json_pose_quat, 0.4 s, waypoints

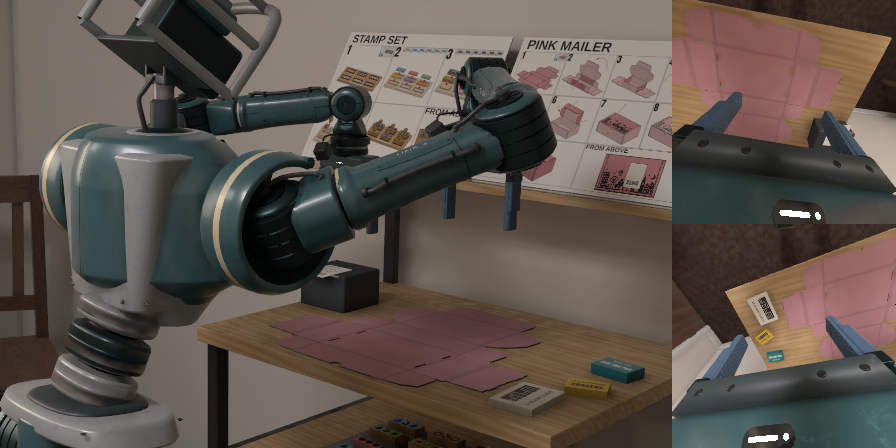R 460 -204 281, 0 0 -100, 0 100 0, 110. L 493 120 220, 0 0 -100, 0 100 0, 110. Base. Camera -800 -1259 567, 66 72 -18, 74 -67 2
{"right": {"position": [0.460, -0.204, 0.281], "rotation": [0.001, 0.000, -1.000, 0.000], "gripper": 0.110}, "left": {"position": [0.493, 0.120, 0.220], "rotation": [0.001, 0.000, -1.000, 0.001], "gripper": 0.110}, "base": [0.000, 0.000, 0.000]}

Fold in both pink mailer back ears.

{"right": {"position": [0.458, -0.205, 0.282], "rotation": [0.000, 0.000, -1.000, 0.000]}, "left": {"position": [0.492, 0.120, 0.221], "rotation": [0.000, 0.000, -1.000, 0.000]}, "base": [0.054, 0.008, 0.044]}
